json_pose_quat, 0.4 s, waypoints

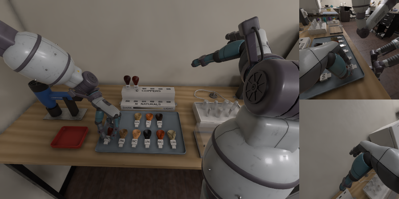R 673 25 401, 62 68 -39, 79 -52 33, 119, tips 21 -14 152, 30 130 154, 6 130 155. L 477 353 42, -51 -15 -85, -33 94 2, 7, tips 22 -39 152, 24 -77 154, 9 -55 79. Camera 227 36 540, 70 32 -63, 42 -91 0
{"right": {"position": [0.673, 0.025, 0.401], "rotation": [0.129, -0.688, -0.471, -0.536], "gripper": 0.119, "thumb": [0.021, -0.014, 0.152], "index": [0.030, 0.130, 0.154], "middle": [0.006, 0.130, 0.155]}, "left": {"position": [0.477, 0.353, 0.042], "rotation": [0.274, 0.164, -0.947, 0.034], "gripper": 0.007, "thumb": [0.022, -0.039, 0.152], "index": [0.024, -0.077, 0.154], "middle": [0.009, -0.055, 0.079]}}

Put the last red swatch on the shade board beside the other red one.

{"right": {"position": [0.673, 0.025, 0.402]}, "left": {"position": [0.540, 0.344, 0.118], "rotation": [0.087, 0.180, -0.980, 0.000], "gripper": 0.000, "thumb": [0.023, -0.049, 0.149], "index": [0.025, -0.067, 0.151]}}
